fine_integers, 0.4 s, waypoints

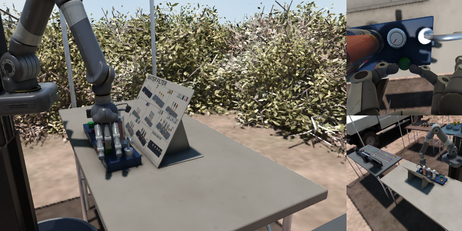R 399 -242 79, 0 0 -100, 11 -99 0, 24, tips 0 -25 158, 30 124 157, 0 22 160, -30 125 157. Base. Camera 469 -1265 518, 18 93 -31, 98 -19 -2
39903,-24242,7866,31367,1706,56,2406,0,-2537,15779,3034,12437,15677,0,2200,16001,-3034,12452,15670,0,0,0

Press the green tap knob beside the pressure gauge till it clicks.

39914,-24248,7237,31368,1704,56,1565,0,-2136,15783,3034,12456,15658,0,1715,15949,-3034,12470,15651,0,0,-1
